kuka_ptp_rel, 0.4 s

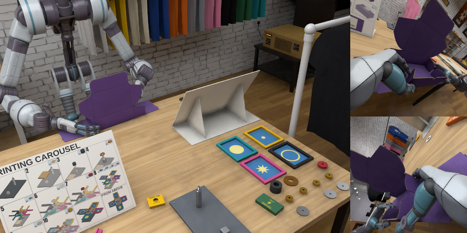R joints 20 32 -16 99 107 -39 22, 627 -104 44, -5 100 -1, 98 5 -20, 119, tips 22 -31 142, 30 146 143, 6 147 144. L joints 13 24 -5 116 66 -55 27, 570 95 43, -4 -86 -50, -100 5 0, 35, tips 21 -28 153, 29 -83 155, 6 -84 154. Torso joints 520. Base. Camera 2092 -444 907, -74 43 -52, 52 85 -4

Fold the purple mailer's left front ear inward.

L: PTP_REL {A1 -1.07, A2 -1.39, A3 -0.38, A4 1.52, A5 -3.50, A6 0.93, A7 2.28}
L: GRIP(7.2)
L: SET_thumb({thumb_x 1.8, thumb_y -16.7, thumb_z -6.2})
L: SET_index({index_x -0.1, index_y 9.0, index_z -3.9})
L: SET_middle({middle_x 0.0, middle_y 1.6, middle_z -2.5})
